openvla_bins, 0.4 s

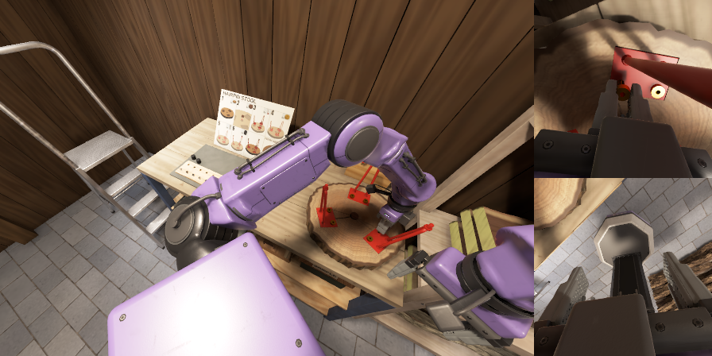R 283 220 324, 0 66 75, 53 64 -56, 94. L 408 172 620, 7 74 67, -86 39 -34, 16. Base. Head 58 49. Camera 665, 0 -66 -75

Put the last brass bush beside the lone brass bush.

128 128 128 128 128 128 255 130 135 137 128 128 128 0 128 128 128 128 128
